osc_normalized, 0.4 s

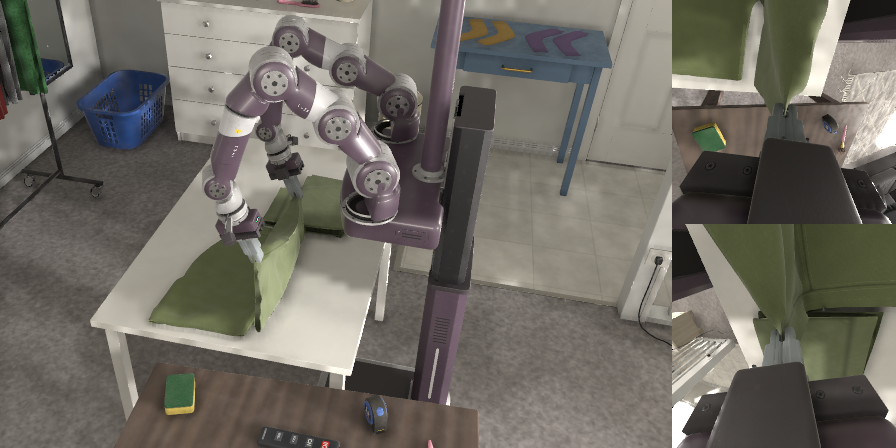R 324 -134 164, -37 -1 -93, 93 2 -37, 4. L 309 289 265, -31 -13 -94, -95 1 32, 4. Base. Camera -110 1465 1264, 16 -79 -59, -98 -22 3

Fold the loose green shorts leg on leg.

[0.083, 0.006, -0.027, 0.000, 0.000, 0.000, 0.96, 0.180, 0.001, -0.079, 0.028, 0.002, 0.040, 1.00, 0.000, 0.000, 0.000]
